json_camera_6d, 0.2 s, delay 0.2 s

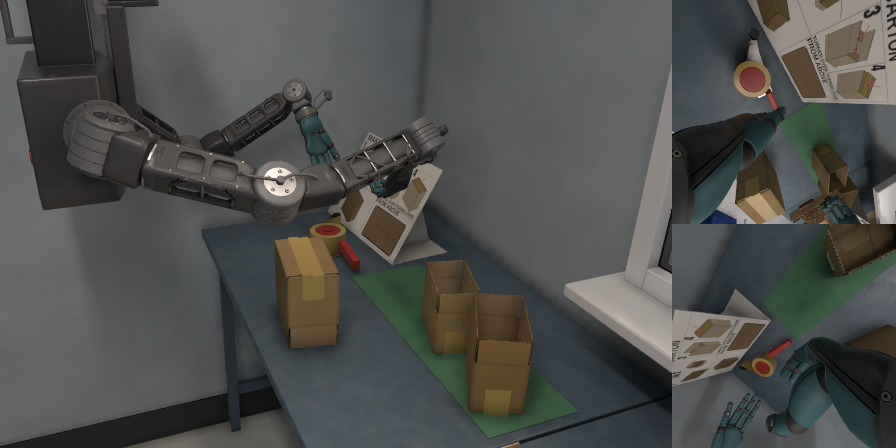R 109 -134 1552, -50 -25 83, 10 93 34, 55, tips 15 12 124, 21 82 125, 4 82 125, -12 81 121. L -1 -191 1724, 50 45 -74, 2 -86 -51, 28, tips 56 -104 74, 27 -144 97, 5 -151 105, -18 -145 97. Base. Camera 1652, 1 -91 -41
{"right": {"position": [0.109, -0.134, 1.552], "rotation": [0.857, -0.256, 0.446, 0.100, 0.934, 0.344], "gripper": 0.055, "thumb": [0.015, 0.012, 0.124], "index": [0.021, 0.082, 0.125], "middle": [0.004, 0.082, 0.125], "ring": [-0.012, 0.081, 0.121]}, "left": {"position": [-0.001, -0.191, 1.724], "rotation": [0.867, -0.245, 0.435, 0.016, -0.858, -0.514], "gripper": 0.028, "thumb": [0.056, -0.104, 0.074], "index": [0.027, -0.144, 0.097], "middle": [0.005, -0.151, 0.105], "ring": [-0.018, -0.145, 0.097]}, "base": [0.000, 0.000, 0.000]}

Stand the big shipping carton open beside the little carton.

{"right": {"position": [0.106, -0.132, 1.551], "rotation": [0.858, -0.254, 0.446, 0.098, 0.934, 0.343], "gripper": 0.055, "thumb": [0.015, 0.013, 0.124], "index": [0.021, 0.081, 0.125], "middle": [0.004, 0.082, 0.126], "ring": [-0.012, 0.082, 0.121]}, "left": {"position": [-0.004, -0.189, 1.723], "rotation": [0.866, -0.243, 0.437, 0.017, -0.858, -0.513], "gripper": 0.029, "thumb": [0.055, -0.104, 0.075], "index": [0.027, -0.143, 0.097], "middle": [0.005, -0.154, 0.101], "ring": [-0.018, -0.145, 0.097]}, "base": [-0.100, -0.001, -0.178]}
